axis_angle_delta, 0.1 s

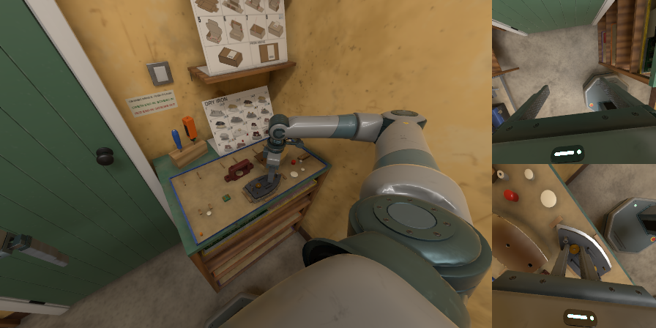R 461 -414 60, 0 0 -100, -67 74 0, 24. L 496 344 142, 0 0 -100, 0 -100 0, 128. Base. Head -34 44. Camera 123 -47 621, 59 -40 -70, -56 -83 0

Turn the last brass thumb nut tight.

right position: 0.0 -0.1 0.0; rotation: 0.00 0.01 -1.00 13.1; gripper: 2.2
left position: 0.0 0.0 0.0; rotation: -0.26 -0.96 0.13 0.1
base: 0.0 0.0 0.0
